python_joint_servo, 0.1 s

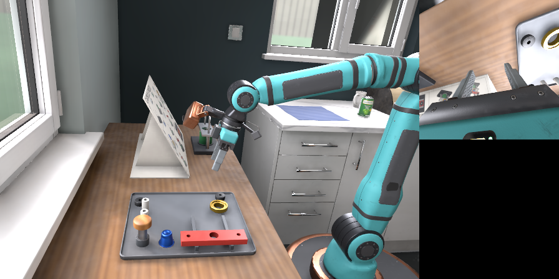R joints 5 -11 116 -1 59 2, 598 -53 76, 27 -4 -96, 13 99 -1, 65. Camera 784 800 473, -17 -92 -35, -98 16 8
arm.servo_j([0.092, -0.185, 2.021, -0.019, 1.024, 0.043])
arm.gripper.move(0.065)

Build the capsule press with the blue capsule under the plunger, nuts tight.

arm.servo_j([0.032, -0.196, 2.050, 0.044, 0.968, -0.123])
